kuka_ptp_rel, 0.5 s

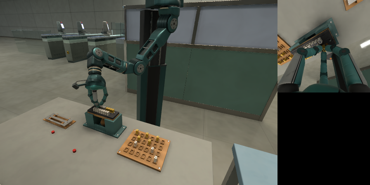R joints 73 39 79 33 -94 131, 294 -483 125, 0 0 -100, -97 24 0, 10, tips 0 -13 152, 12 7 152, -11 6 152. Torso joints 723. Base. Camera 938 -493 486, -85 30 -43, 33 94 2

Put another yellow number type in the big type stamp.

GRIP(17.1)
SET_thumb({thumb_x 0.0, thumb_y -4.6, thumb_z 1.0})
SET_index({index_x 4.9, index_y 3.0, index_z 1.4})
SET_middle({middle_x -4.3, middle_y 2.9, middle_z 1.0})
